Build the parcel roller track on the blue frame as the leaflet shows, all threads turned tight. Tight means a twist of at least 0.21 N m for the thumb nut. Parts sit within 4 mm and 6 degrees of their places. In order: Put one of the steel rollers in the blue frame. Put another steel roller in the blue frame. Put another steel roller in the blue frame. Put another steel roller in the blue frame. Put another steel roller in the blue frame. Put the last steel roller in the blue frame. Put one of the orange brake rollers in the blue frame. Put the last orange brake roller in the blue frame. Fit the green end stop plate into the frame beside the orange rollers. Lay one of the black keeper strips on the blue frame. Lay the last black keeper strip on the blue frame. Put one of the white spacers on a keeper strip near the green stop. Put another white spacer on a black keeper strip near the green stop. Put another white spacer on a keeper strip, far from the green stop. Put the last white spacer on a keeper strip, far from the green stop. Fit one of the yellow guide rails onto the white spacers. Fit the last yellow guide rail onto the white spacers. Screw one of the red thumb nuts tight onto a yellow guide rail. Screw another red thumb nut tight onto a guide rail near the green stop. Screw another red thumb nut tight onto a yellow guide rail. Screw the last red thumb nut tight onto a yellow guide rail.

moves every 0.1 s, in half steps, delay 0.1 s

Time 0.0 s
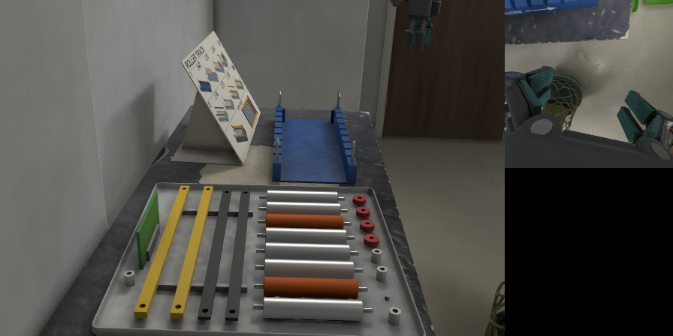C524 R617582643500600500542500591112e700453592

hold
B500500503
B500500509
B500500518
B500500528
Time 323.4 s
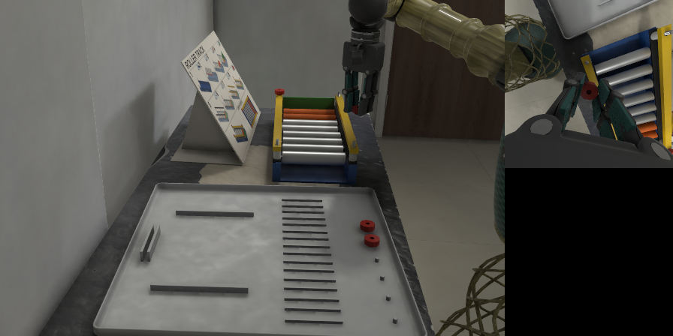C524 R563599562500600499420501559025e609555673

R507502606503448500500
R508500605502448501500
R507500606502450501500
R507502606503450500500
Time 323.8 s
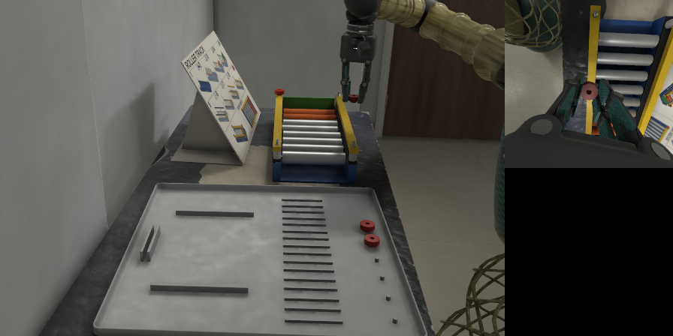C524 R565599585500600498403500525025e632566682

R507502606503448500500
R507502606503448500500
R508502605503450500500
R507502606503450500500e570530502
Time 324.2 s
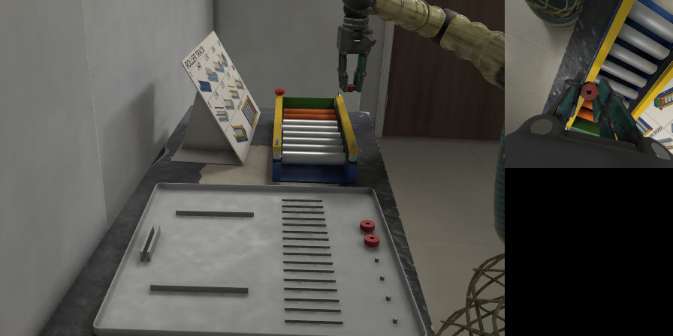C524 R566599608500600498401499486025e652577685

R507502606503448500500e566524498
R508502605503450500500
R506502601503450500500
R505508595503454500500
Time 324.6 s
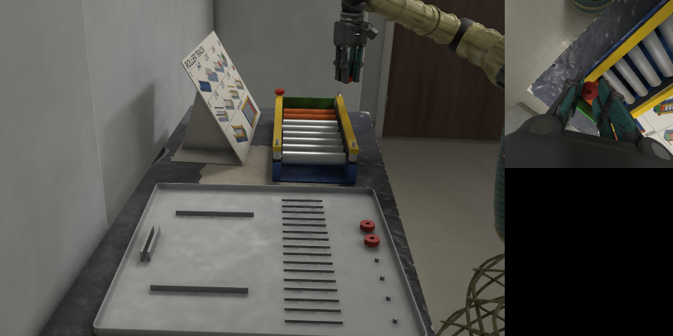C524 R567599631500600498413499450025e667583685

R506518581501462498500
R503528557503472500500
R501538533503484500500
R501534513
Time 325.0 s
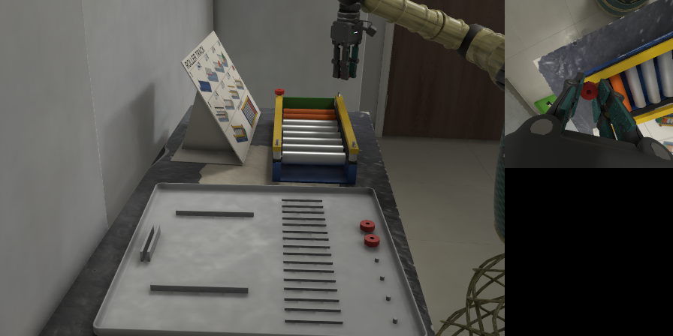C524 R568602649500600499431499428025e675587684

R500520503500498500500
R500508497
hold
hold
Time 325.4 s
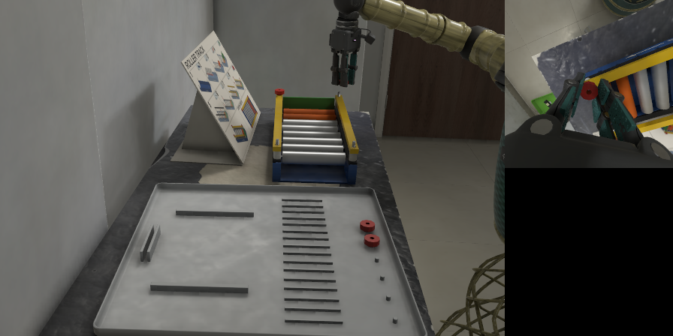C524 R568608651501600499433500426025e677588684

hold
hold
hold
hold
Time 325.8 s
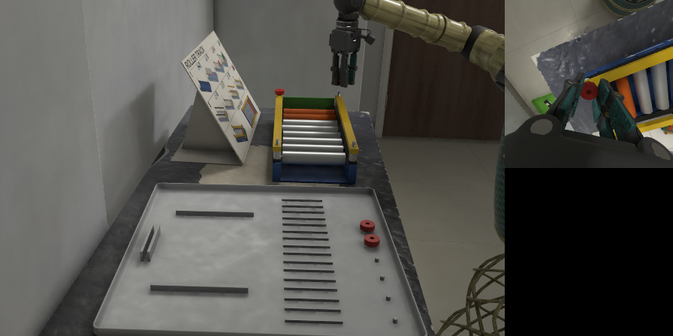C524 R568608650501600499433500426025e677588684

hold
hold
hold
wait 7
R496506502
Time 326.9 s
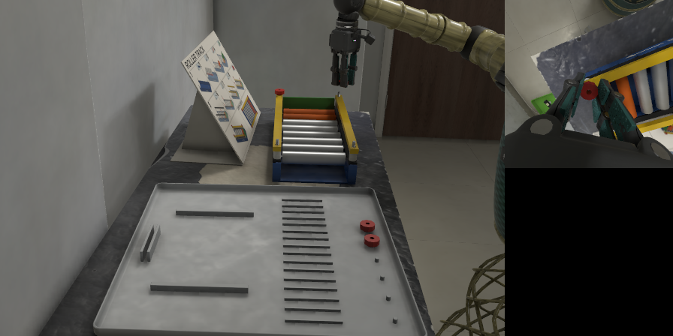C524 R568608650501600499433500426025e677588684

R493512507
R491518509502500501500
R493522507
R495520504
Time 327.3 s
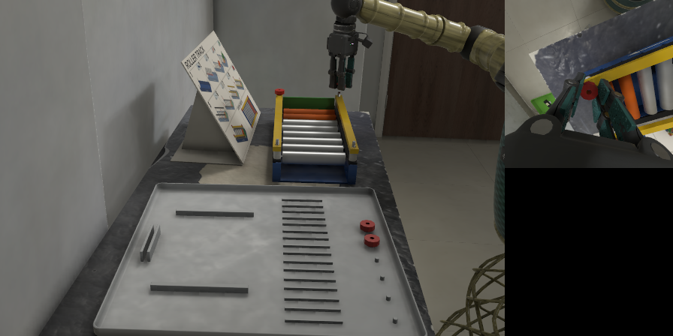C524 R566611652500600499433500426025e677588684

R497516500
R500514497
R500512497
hold
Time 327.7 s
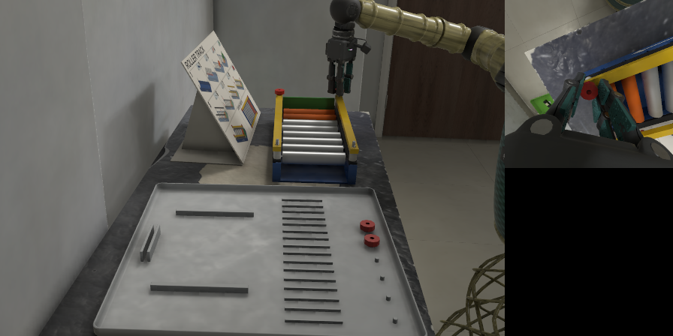C524 R566615652500600500433500426025e678588684

hold
R501502498500542500500
R501502498500586500500
R501502498500602500500
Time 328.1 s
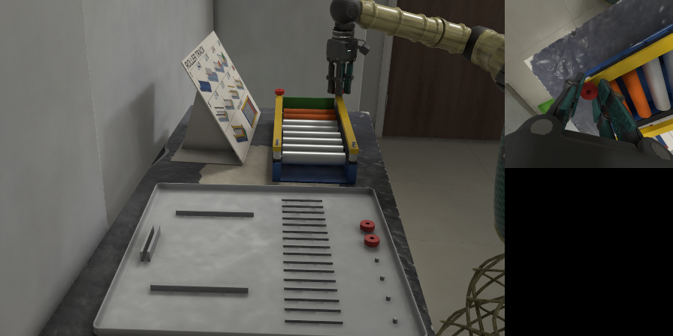C524 R566615652500600500419500442025e678588684

R500502497500602500500
R500502497500604500500
R500502497500604500500
R500502497500604500500
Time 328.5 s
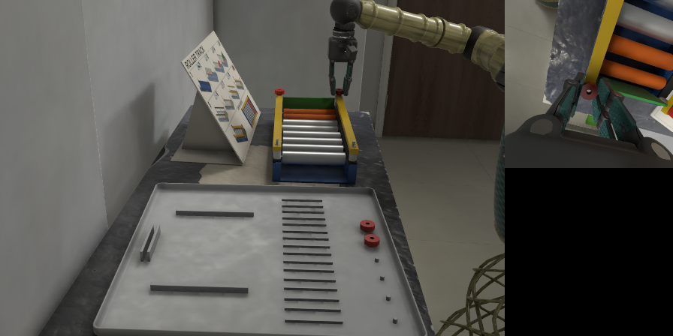C524 R566615652500600500401500515025e678588684

R500502497500604500500
R500502497500602500500
R500502497500602500500
R500502497500602500500
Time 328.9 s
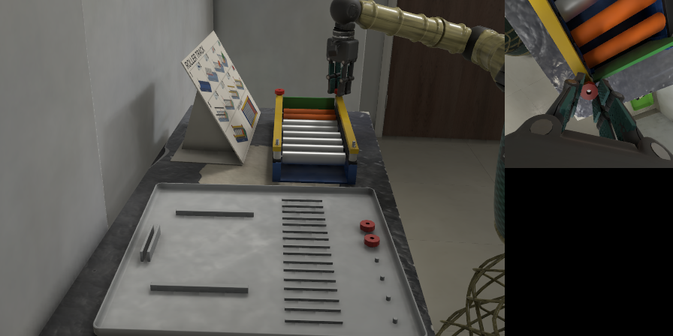C524 R566615652500600499440500580025e678588684

R500502497500604500500
R500502497500604500500
R498502499500602500500
R498502499500604500500
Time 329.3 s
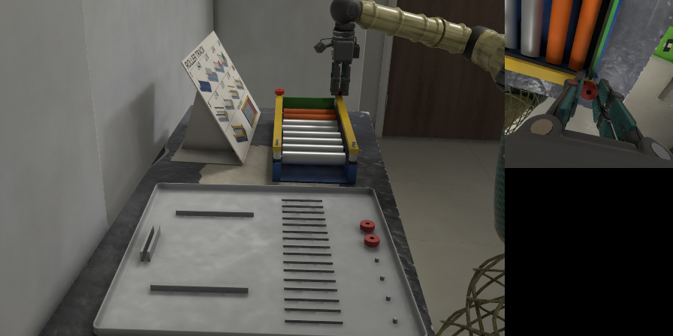C524 R566615652500600499513501599025e678588684

R498502499500604500500
R498502499500602500500e500492500
R498502499501604498500
R500502500501604498500
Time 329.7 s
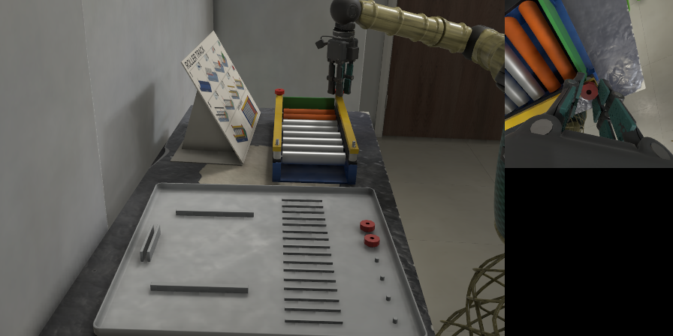C524 R566615652500600500579500562025e678587684

R500502500500602500500
R500502500500604500500
R500502500500604500500
R500502500500604500500
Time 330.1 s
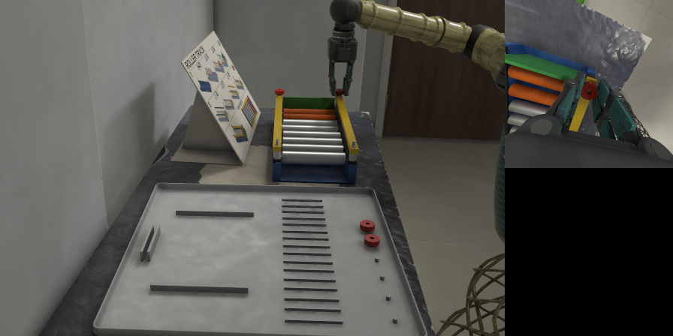C524 R566615652500600499599500489025e678587684

R500502500500604500500
R501502498500600500500
R501500498500568500500
R501500498500528500500
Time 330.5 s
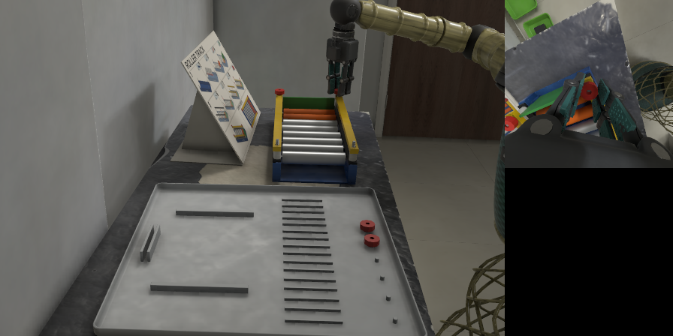C524 R566615652500600499566500425025e678587684

hold
hold
R501500498500500500513
hold
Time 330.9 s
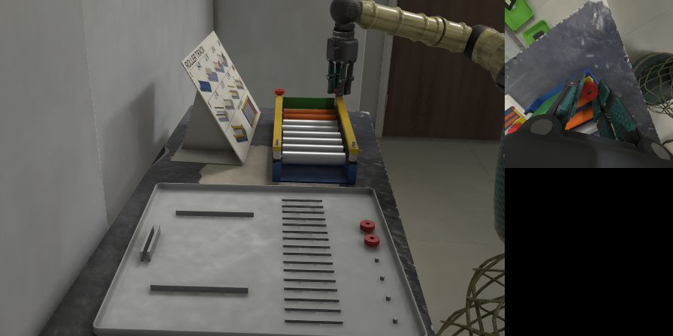C524 R566615652500600499562500421025e679587684

hold
hold
R498500499501484498500
R498500499500446500500
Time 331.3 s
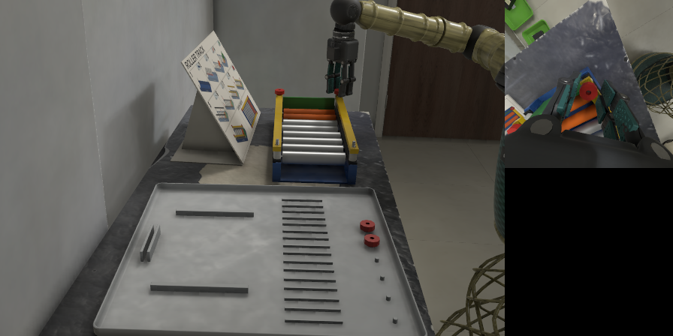C524 R566615652500600499563499422038e679587684

R500498500500412500500
R501498498500400500500
R500498497500398500500
R500500497500398500500
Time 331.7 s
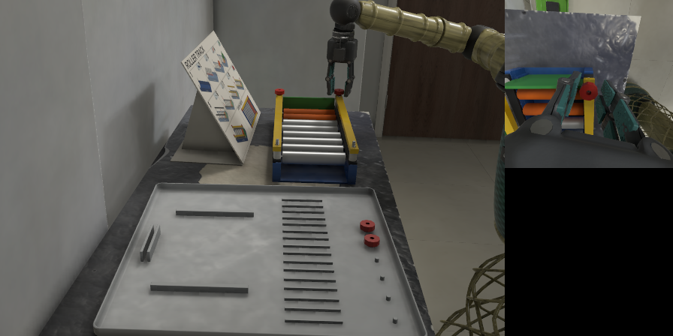C524 R566616652500600499597500476038e678587684

R500500500500400500500
R500498500500400500500
R501498498500400500500
R501500498500398500500
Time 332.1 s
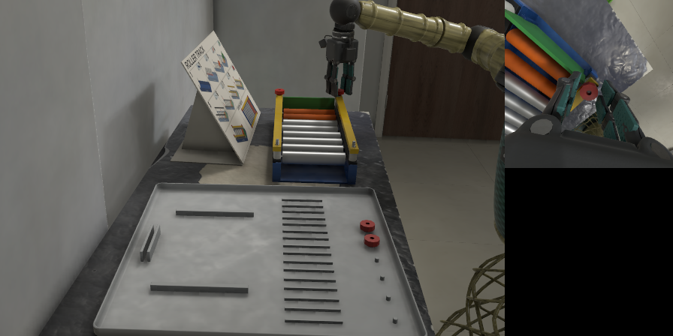C524 R566615652500600500587500550038e678587684

R501500498500398500500
R498500499500400500500
R498498499500400500500
R501498498500398500500
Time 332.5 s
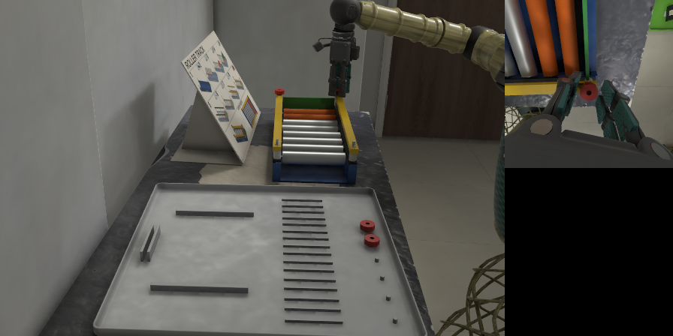C524 R566616652500600500528500596038e678588684

R501498498500398500500
R501498498500400500500
R498498499500400500500
R498500499500400500500e502494501
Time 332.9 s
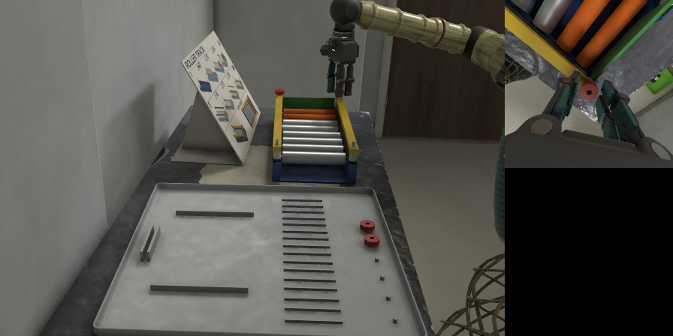C524 R566615652500600500453501588038e678588684

R501500498500398500500
R501500498500398500500
R500498500500400500500
R500498500500398500500
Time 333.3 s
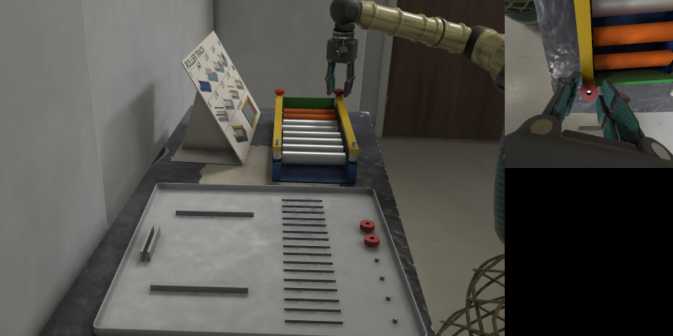C524 R566616652500600500405500531038e678588684

R500498497500398500500
R500498497500400500500
R501500498500398500500
R501500498500400500500
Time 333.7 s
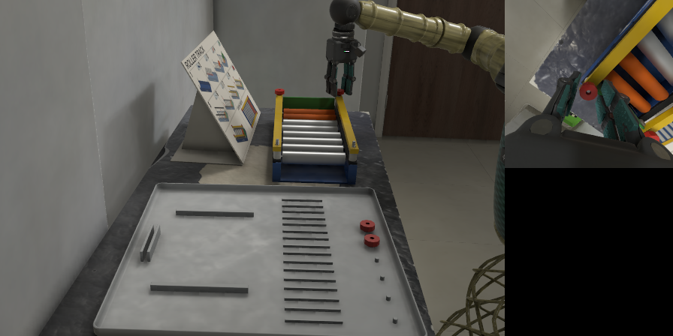C524 R566615652500600500410500456038e678588684

R501500498500398500500
R500498500500400500500
R500498500498398499500
R500500497498404499500
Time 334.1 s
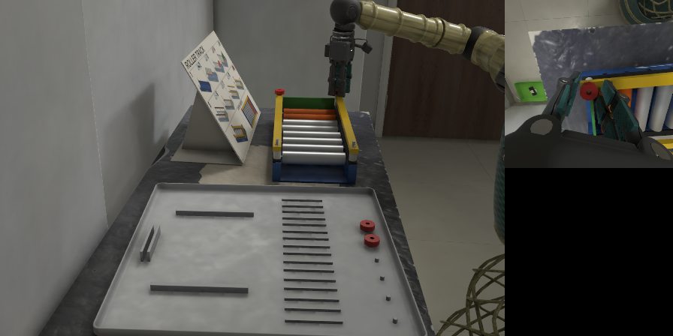C524 R566615652500600500467500406038e678588684

R500500497500438500500
hold
hold
R500498500500500500500
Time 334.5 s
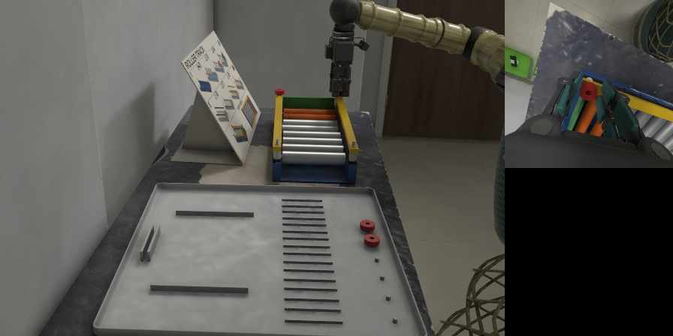C524 R566616652501600500503500400038e678588684

hold
hold
R500500497500500500462
hold
hold
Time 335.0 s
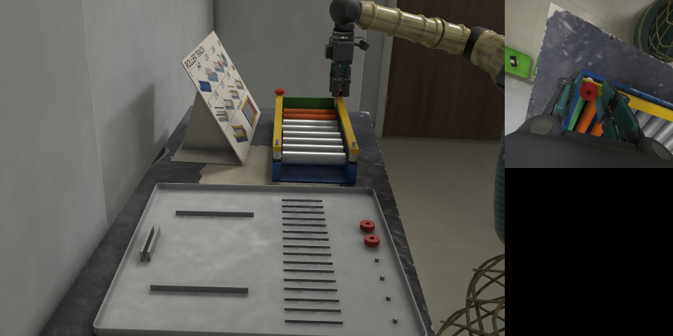C524 R566616652501600499504499400038e678588684

R501498498
R501498498500504500500
R501498498500538500500
R501498498500578500500
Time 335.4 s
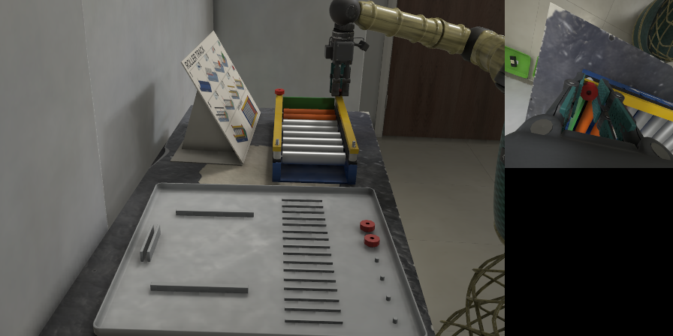C524 R566616652501600499503499400025e678588684

R501498498502598501500
R501498498502602501500
R501498498500602500500
R500498497500602500500
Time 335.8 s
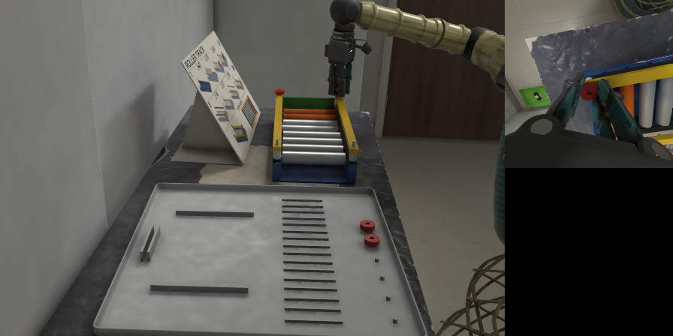C524 R566616652500600499440499420025e678589684

R500498497501602498500
R500498497501602498500
R501498498500602500500
R501498498500600500500e503492500
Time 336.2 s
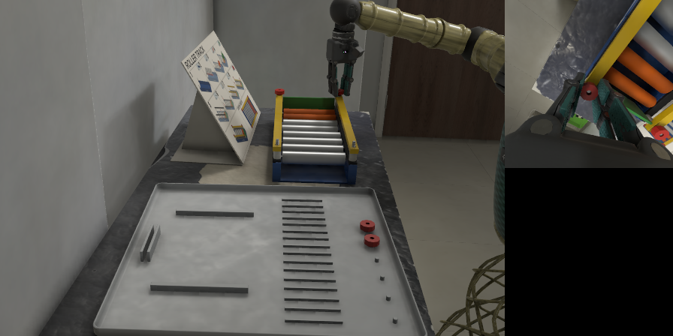C524 R566616652500600499401500485025e678588684

R501498498501600498500
R500498497501600498500
R500496497501602498500
R500496497500602500500
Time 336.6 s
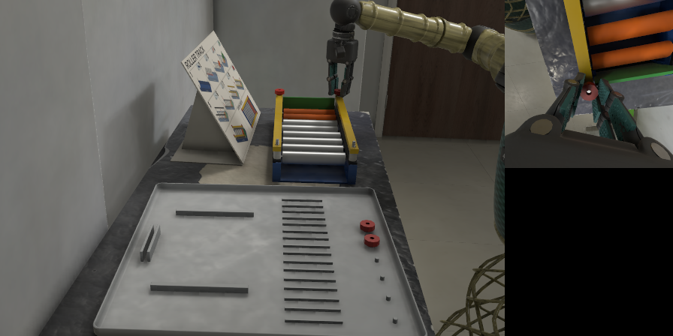C524 R566616652500600499418500557025e678587684

R501496498500602500500
R501496498500600500500
R500496497500602500500
R500496497501602498500
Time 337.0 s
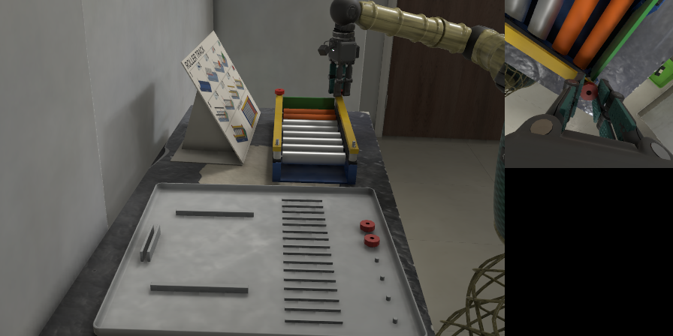C524 R566616652500600499481501598025e679587684

R500496497500600500500
R500496497500600500500
R501496498500602500500
R501496498500602500500
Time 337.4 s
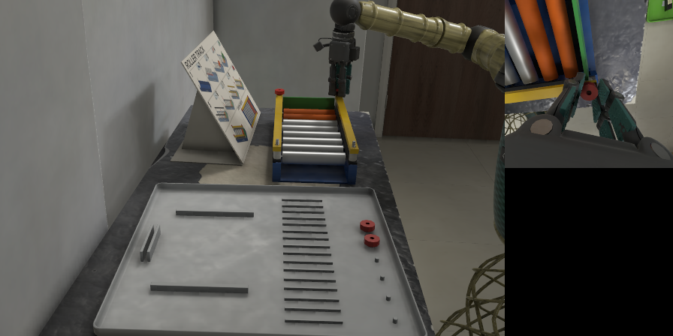C524 R566616652500600499555500584025e678587684

R501496498501600498500
R500496497500600500500
R500496497500602500500
R501496498501600498500
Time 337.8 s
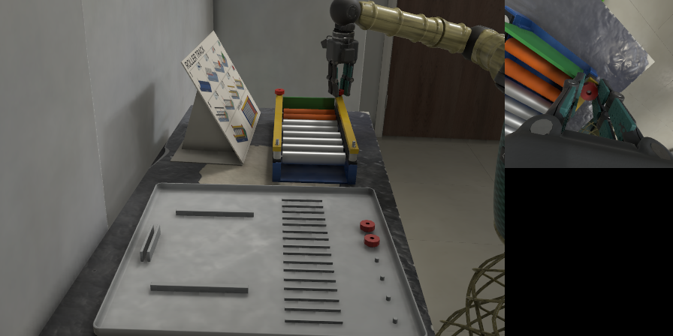C524 R566616652500600499598500522025e678587684

R501496498501600498500
R501496498501602498500
R501496498501602498500
R501496498500578500500
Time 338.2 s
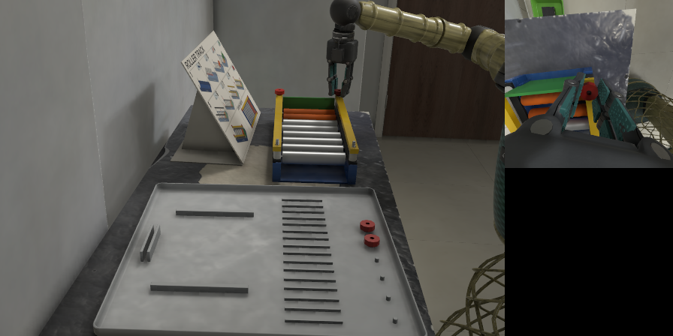C524 R566616652500600499585500448025e678587684

R501496498500538500500
hold
hold
hold
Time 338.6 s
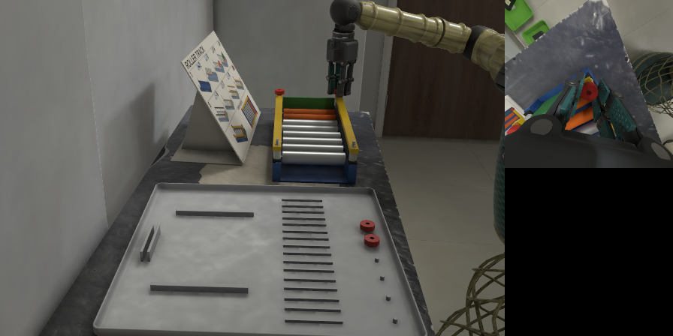C524 R566616652500600499561500421025e678587684

hold
R501496498500500500513
hold
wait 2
R498500499501476498500
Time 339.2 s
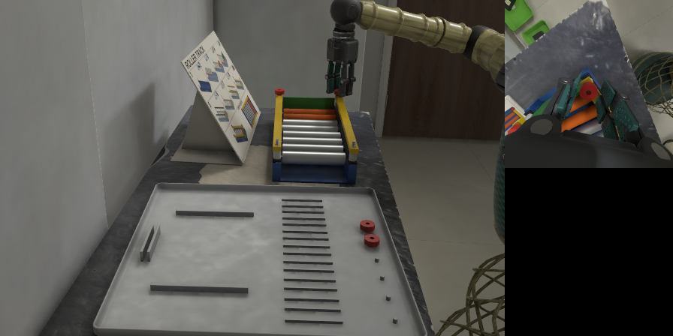C524 R566616652500600499561500421038e679587684

R498500499501436498500
R500500500500408500500
R500498500499400502500
R501498498500400500500e500494500
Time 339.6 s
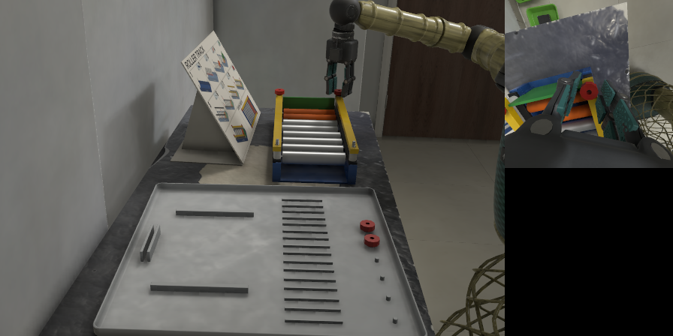C524 R566616652500600500588500453038e678587684

R500498497500398500500
R500498497500398500500
R501498498500400500500
R501500498500398500500
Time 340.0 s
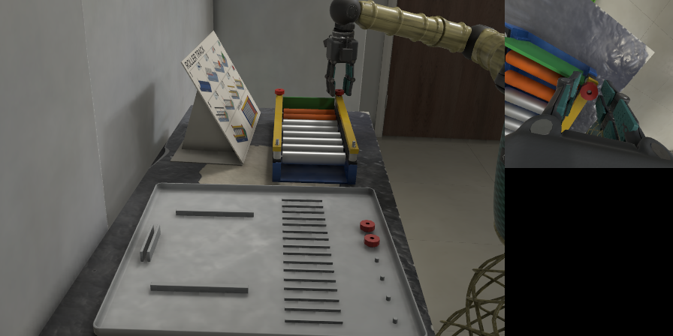C524 R565615652500600499596500527038e678587684

R501500498500398500500
R501500498500400500500
R500498497500398500500
R500498497500400500500
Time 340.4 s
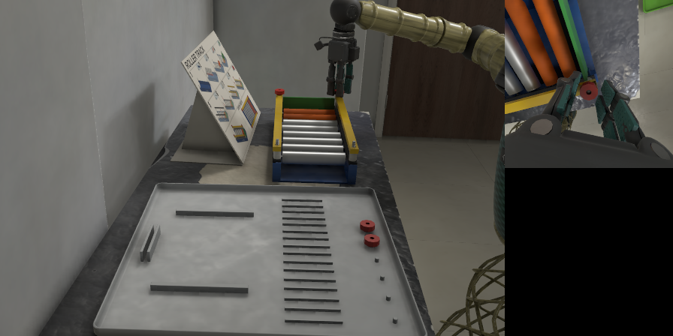C524 R566616652500600499550501587038e679587684

R500498500500400500500
R500498500500398500500
R501498498500398500500
R500498497500400500500
